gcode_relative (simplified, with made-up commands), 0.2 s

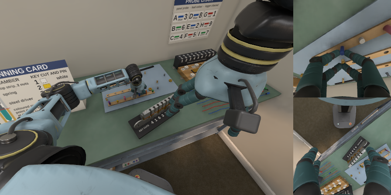R 282 -43 365, 0 0 -100, 0 100 0, 112, tips 19 -66 131, 19 66 131, -19 66 131, -19 -66 131. L 569 240 46, 34 6 -94, -17 98 0, 7, tips 19 11 130, 19 -12 130, -19 -6 128, -19 6 128. Base. Head 20 50. Camera 126 27 573, 60 22 -77, 34 -94 0

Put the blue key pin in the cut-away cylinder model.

T2 G91 G1 X0.1 Y-0.1 Z12.5 A0.2 B0.1 C-0.2 S0.0
